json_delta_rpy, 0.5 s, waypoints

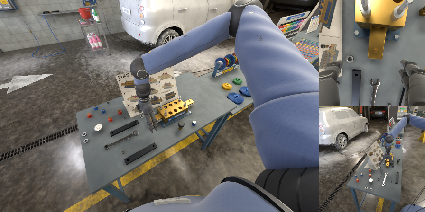R 624 -70 63, 0 0 -100, -95 -31 0, 152, tips 0 -90 177, 15 88 178, -15 89 178. Base. Head -15 46. Camera 135 -26 695, 67 -18 -72, -26 -97 0

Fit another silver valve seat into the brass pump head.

{"arm": {"position": {"x": 31.0, "y": 14.3, "z": 24.5}, "rotation": {"roll": 0.2, "pitch": 0.1, "yaw": 40.4}, "grip": 0.77, "thumb": {"thumb_x": 0.0, "thumb_y": 17.8, "thumb_z": 0.2}, "index": {"index_x": 0.0, "index_y": -23.3, "index_z": 0.1}, "middle": {"middle_x": 0.0, "middle_y": -22.4, "middle_z": 0.0}}}
